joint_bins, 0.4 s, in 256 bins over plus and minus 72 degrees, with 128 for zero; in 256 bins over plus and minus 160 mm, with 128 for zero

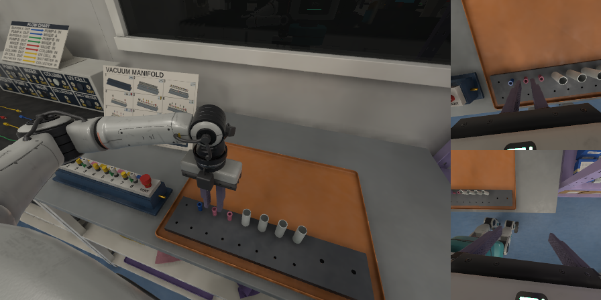R joints 4 133 27 109 -39 99 -148, 307 -316 405, 0 0 -100, 0 -100 0, 128. L joints 66 49 -72 119 -104 98 74, 388 197 75, 0 0 -100, 13 -99 0, 26. Torso joints 359. Base. Head 27 42. Camera 145 38 534, 66 34 -67, 45 -89 0

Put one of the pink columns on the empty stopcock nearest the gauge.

128 128 128 128 128 128 128 255 126 128 127 127 126 126 127 51 128 128 128 128 128 128
